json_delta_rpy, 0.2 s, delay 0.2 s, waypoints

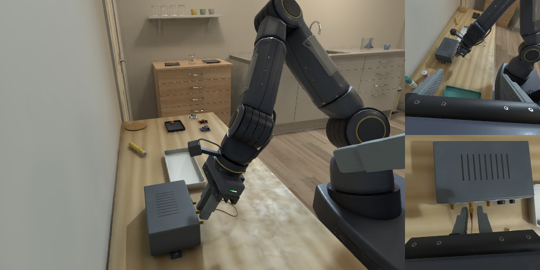R 473 -192 47, 41 -14 -90, -5 -99 13, 17. L 376 111 332, 2 -83 -56, -99 -8 8, 110. Camera 606 258 431, -27 -88 -39, -95 30 -3

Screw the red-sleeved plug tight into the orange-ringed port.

{"right": {"position": {"x": 1.3, "y": 3.9, "z": 0.0}, "rotation": {"roll": -36.0, "pitch": 2.0, "yaw": -0.3}}, "left": {"position": {"x": 0.0, "y": 0.1, "z": 0.0}}}
